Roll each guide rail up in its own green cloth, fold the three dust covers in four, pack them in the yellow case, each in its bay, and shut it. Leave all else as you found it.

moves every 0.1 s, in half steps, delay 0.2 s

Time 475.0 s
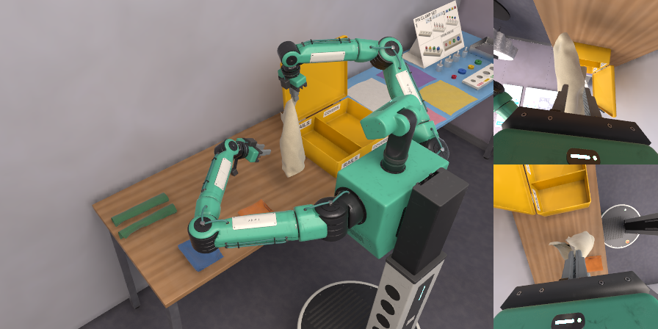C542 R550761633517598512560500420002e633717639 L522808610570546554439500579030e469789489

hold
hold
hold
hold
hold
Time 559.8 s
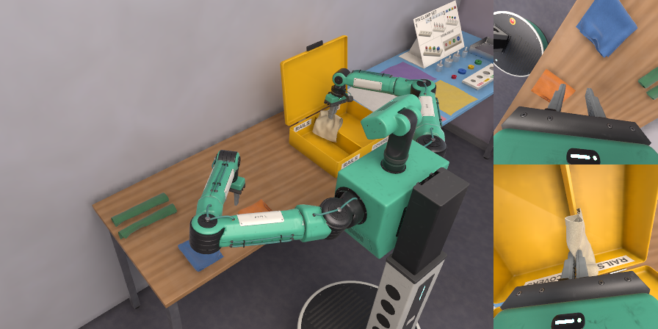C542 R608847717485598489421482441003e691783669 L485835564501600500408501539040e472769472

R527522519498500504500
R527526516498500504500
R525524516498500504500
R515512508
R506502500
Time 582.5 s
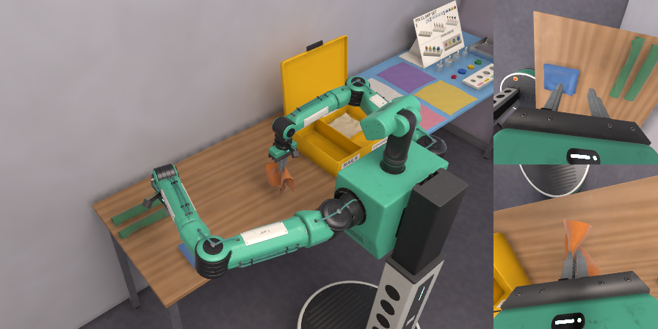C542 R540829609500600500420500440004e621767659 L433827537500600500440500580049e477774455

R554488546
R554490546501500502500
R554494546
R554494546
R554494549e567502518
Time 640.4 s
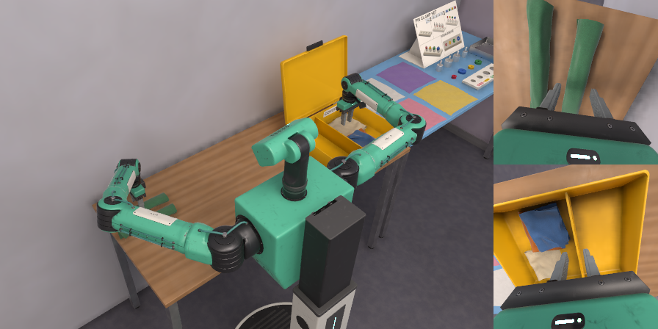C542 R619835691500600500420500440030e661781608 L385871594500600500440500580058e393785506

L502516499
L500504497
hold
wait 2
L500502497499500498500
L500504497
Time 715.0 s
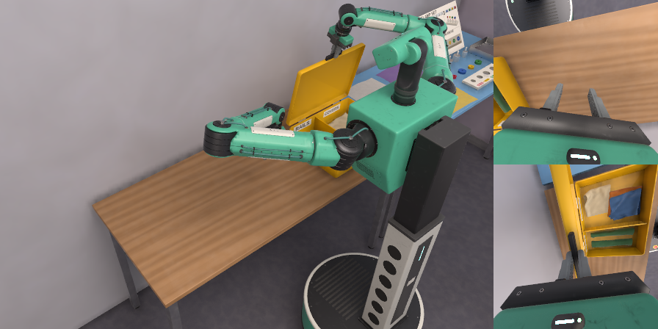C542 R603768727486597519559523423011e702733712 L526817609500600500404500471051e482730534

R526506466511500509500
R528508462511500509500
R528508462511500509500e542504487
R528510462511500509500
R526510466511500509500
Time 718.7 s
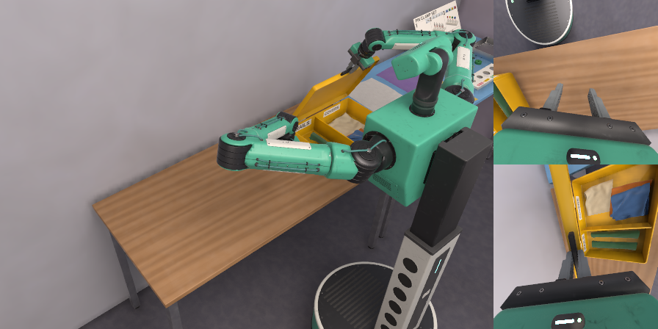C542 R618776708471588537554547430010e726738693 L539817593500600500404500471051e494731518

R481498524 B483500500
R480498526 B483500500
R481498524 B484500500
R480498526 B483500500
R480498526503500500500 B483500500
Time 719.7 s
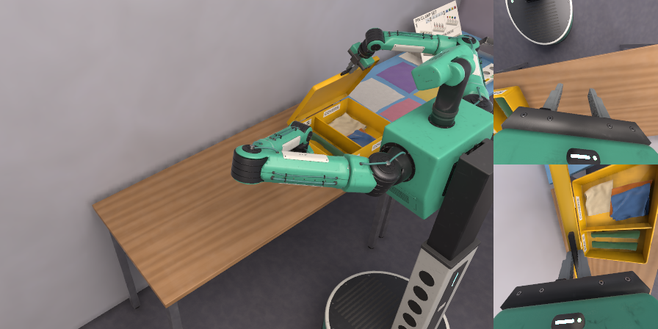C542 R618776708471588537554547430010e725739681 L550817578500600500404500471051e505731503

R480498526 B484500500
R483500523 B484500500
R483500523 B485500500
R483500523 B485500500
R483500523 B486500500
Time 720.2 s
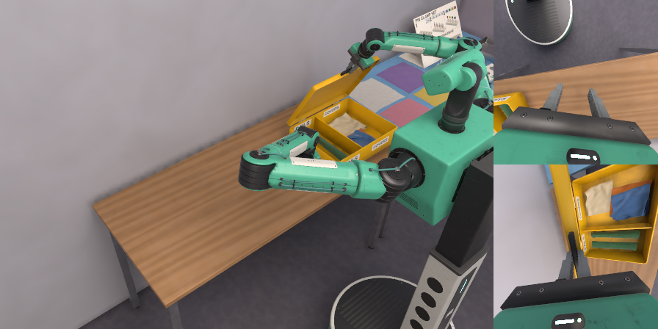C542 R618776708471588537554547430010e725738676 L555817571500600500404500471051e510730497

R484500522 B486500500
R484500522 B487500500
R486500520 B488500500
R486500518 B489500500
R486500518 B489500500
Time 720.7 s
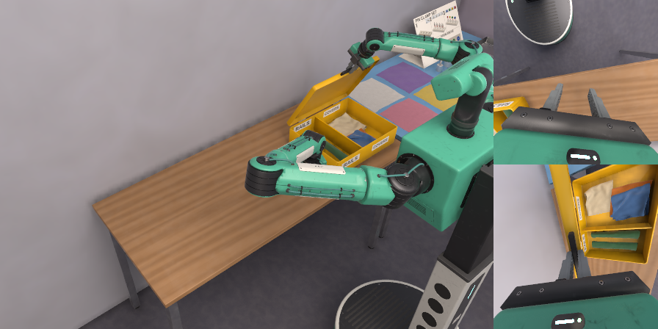C542 R618775708471588537554547430010e724738670 L560817565500600500404500471051e515730491

R488500516 B490500500
R489500515 B490500500
R491500514 B491500500
R494500511 B492500500
R492500509 B494500500
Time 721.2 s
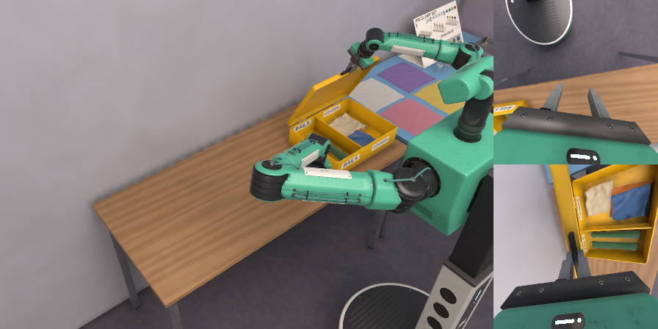C542 R618775708471588537554547430010e723739666 L563817561500600500404500471051e518730486

R494500508 B495500500
R494500508e492494499 B495500500
R495500507 B496500500
R497500505 B497500500
hold
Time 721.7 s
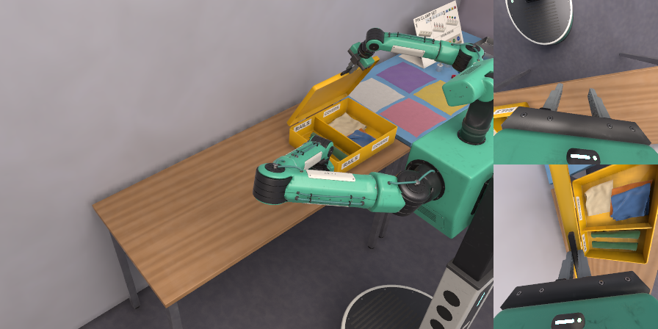C542 R618775708471588537553548430010e723738664 L565817558500600500404500471051e520730484

B499500500
hold
hold
R503498497
R511502491504500502500
R520508483505498503500
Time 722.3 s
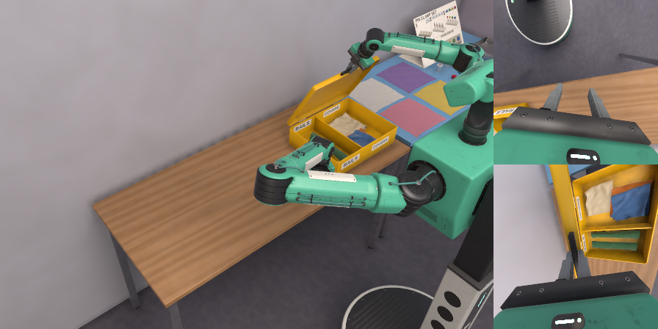C542 R618775708471588537553547430010e723738664 L565817558500600500404500471051e520730483

R524512476507498505500
R527514473509500508500
R527518471511500506500
R529520469511498506500
R532524467512498508500
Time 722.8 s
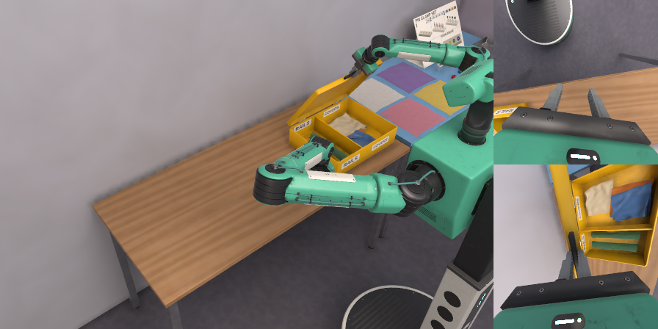C542 R622779703466584543551555434010e733741663 L565817558500600500404500471051e520730483

R533526465512500508500
R533530465511500509500
R533530465512500508500
R532532467512500508500e535514491
R530532468512500508500
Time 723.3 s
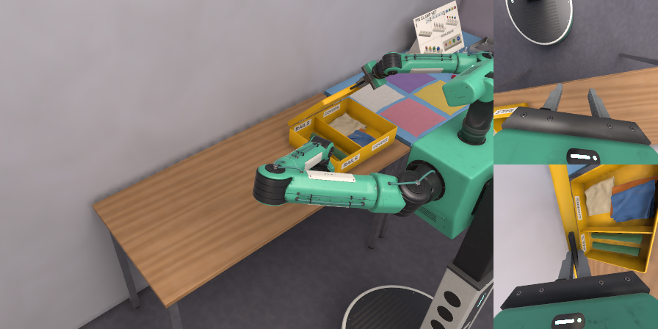C542 R629788694459575552545566441010e746747660 L565817558500600500404500471051e520730483

R530534468512500508500
R529534469512500508500
R529536469512500508500
R530538471512500508500
R529538472512500508500
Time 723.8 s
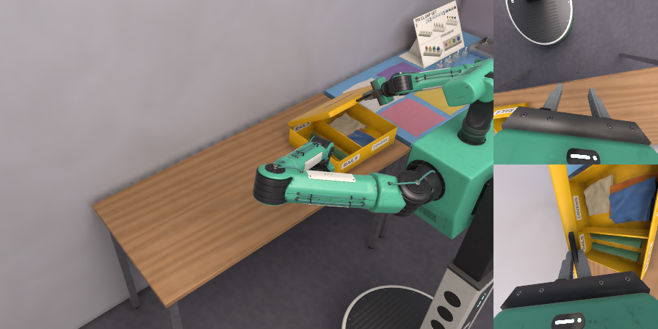C542 R635798686452564561539577450011e755754657 L565817558500600500404500471051e520730483

R527538473512500508500
R526540475512500508500
R526542475512500508500
R526542475512500508500
R524544476512502508500
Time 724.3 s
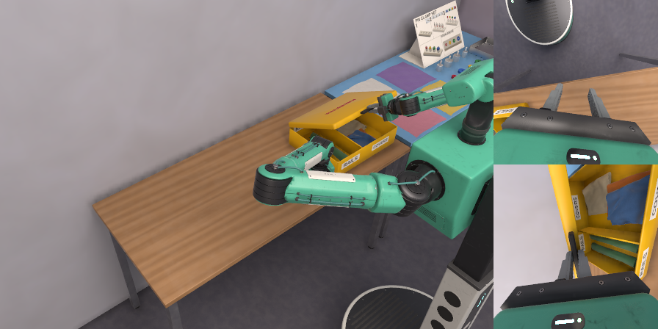C542 R640811679447551567531586460011e760763654 L565817558500600500404500471051e520730483

R523544477512502508500e505528493
R521544479512500508500e502526493
R521546479512500508500
R521548481512502508500
R520544483509502508500
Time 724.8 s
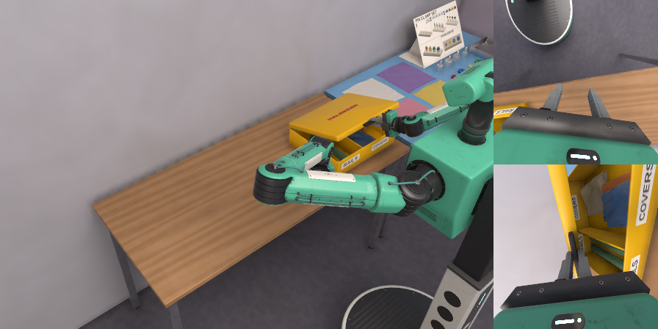C542 R644824675442537573523593470011e761772651 L565817558500600500404500471051e520730483

R518538484508502506500
R517534485508502506500
R515530487507502505500
R514524488505502503500
R512518489503500503500
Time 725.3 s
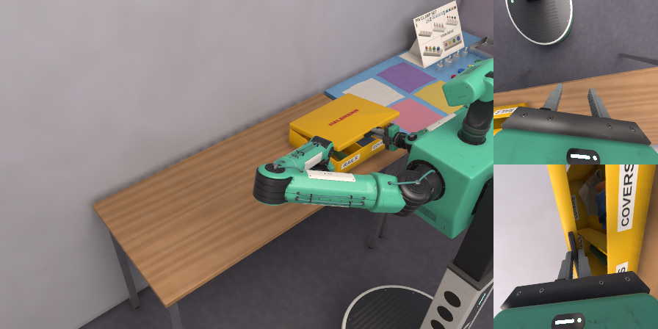C542 R646836672440525576516597480011e760781649 L565817558500600500404500471051e520730483

R512510489501500502500
R512502492500502500507
hold
hold
hold
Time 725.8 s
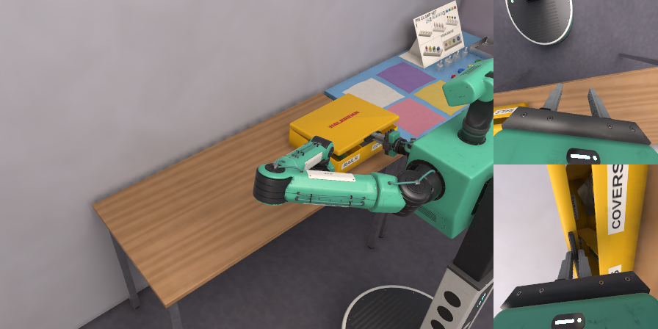C542 R646839672439522577514598483011e759783648 L565817558500600500404500471051e520730483

hold
R509502492e495498504
R512510489501502502500
R511514488503502503500
R511516488504502505500
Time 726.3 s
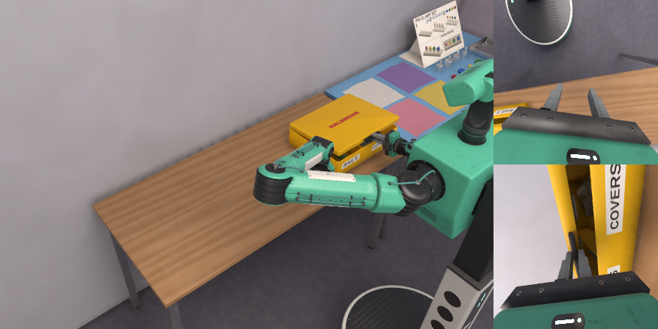C542 R647841671440521577513598484011e759783649 L565817558500600500404500471051e520730483

R511516488504500505500
R509518489503500503500
R508514491503500503500
R508510491
hold
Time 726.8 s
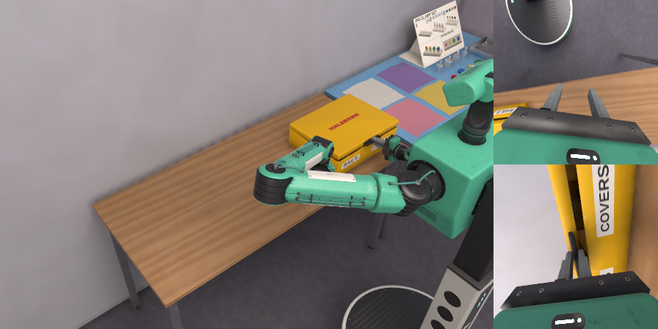C542 R647846671439516578510599488011e757788648 L565817558500600500404500471051e520730483

hold
hold
hold
R506502492500500503500
R506504492
R506504492501502502500
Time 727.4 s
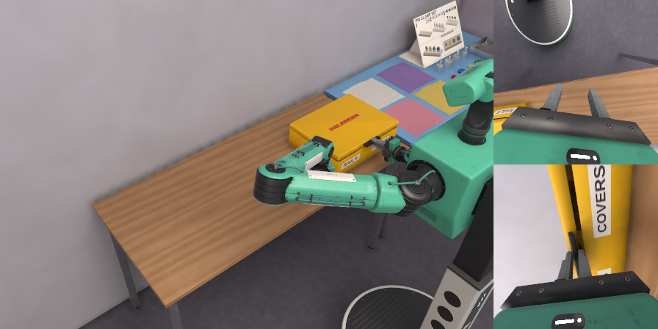C542 R648847671439515578509599488011e757788647 L565817558500600500404500471051e520730483

R506502492
R506502492500500503500
R506504492
R506506492
R506504492
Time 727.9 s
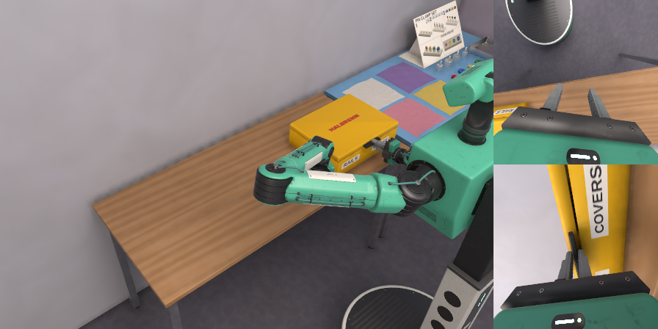C542 R648848671439513578508599490011e756790647 L565817558500600500404500471051e520730483

R508504491500500503500
R508506491
R502498499500500500500
hold
hold
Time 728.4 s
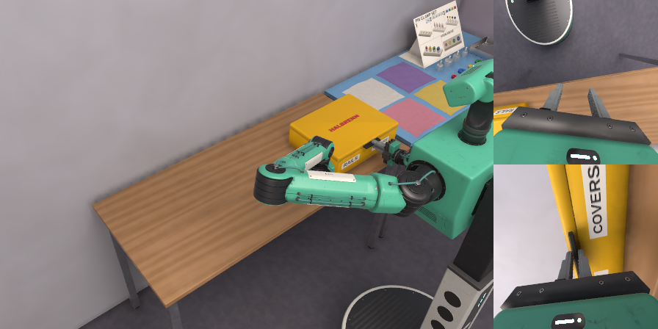C542 R648849671439511578507599492011e756791647 L565817558500600500404500471051e520730483

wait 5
R502500499
R502502499
hold
R502504499
R502506499
R502508499
hold
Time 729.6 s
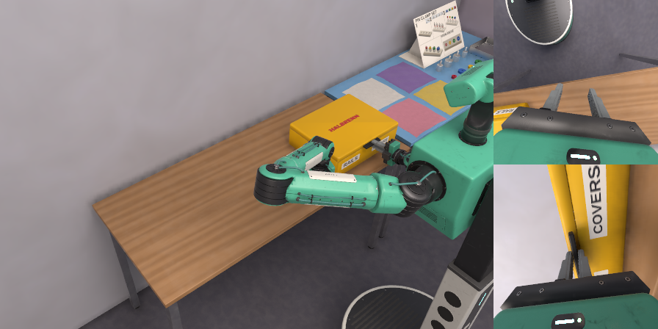C542 R648849671439511578507599492011e755791647 L565817558500600500404500471051e520730483

R502510499
hold
hold
R502508499496500498510
R502506499496500498513
R502504499
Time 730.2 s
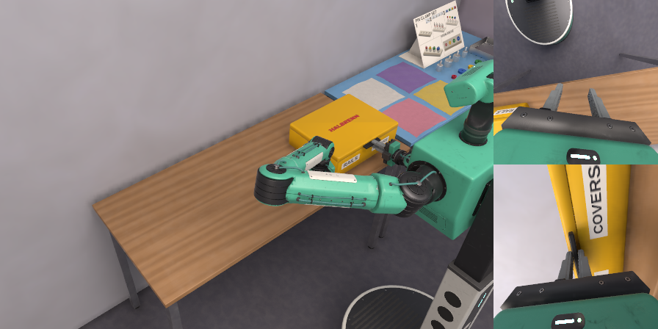C542 R648850670439510578506599492023e755791647 L565817558500600500404500471051e520730484

R502494499499500498506
R503492497
R502492496500500500508
R505494493
R509496489500500500509
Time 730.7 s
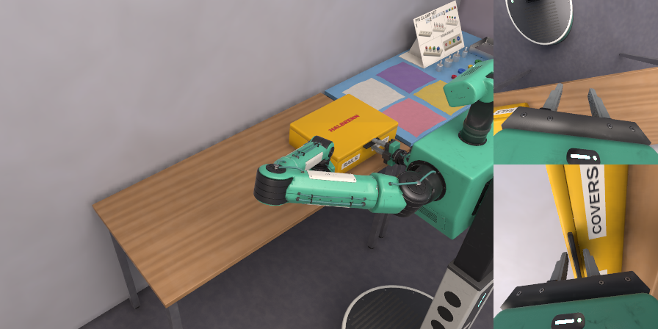C542 R648849670439512578507599491038e756791647 L565817558500600500404500471051e520730483

R516496478
R520494472500500500508
R523494469
R525494470501500502506
R526492472e513494497
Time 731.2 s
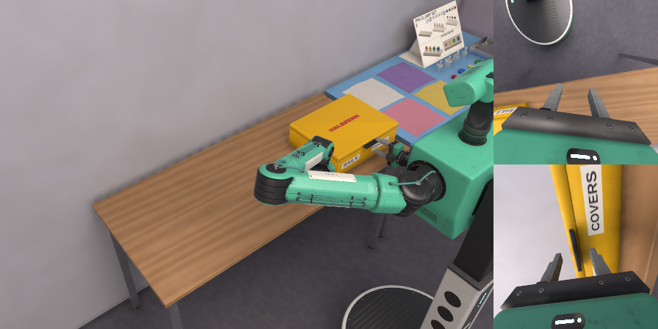C542 R652848665439512578507599491055e759790645 L565817558500600500404500471051e520730483

R527492473500500500506
R531490478
R538488480500500500507
R542486481
R548484485500500500506
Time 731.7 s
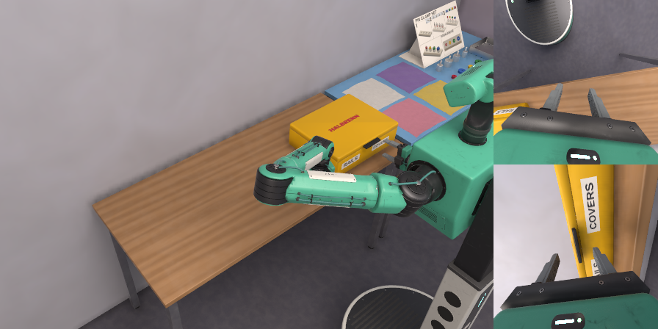C542 R662845658439512578507599491074e766788643 L565817558500600500404500471051e520730483

R551482485
R548484485
R530490492
R510496496
hold
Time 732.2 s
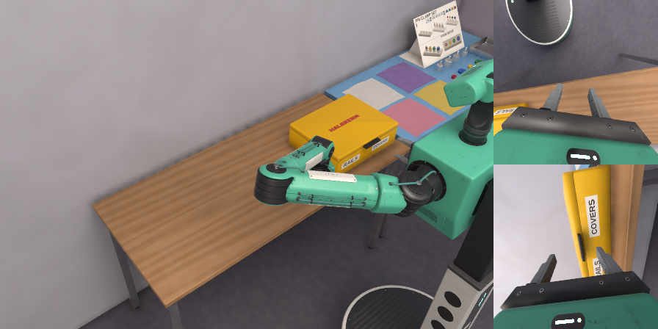C542 R672842655439512578507599490080e775781640 L565817558500600500404500471051e520730483

hold
hold
hold
hold
hold
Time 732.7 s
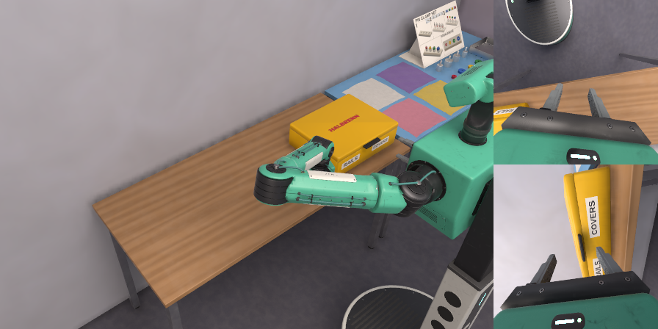C542 R672842655439512578507599491080e775781640 L565817558500600500404500471051e520730483

hold
hold
hold
hold
hold
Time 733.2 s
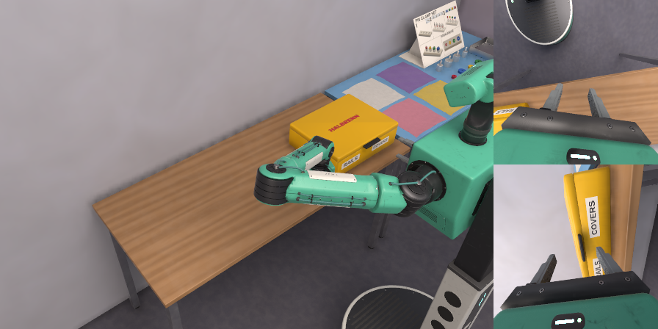C542 R672842655439512578507599491080e775781640 L565817558500600500404500471051e520730483

done
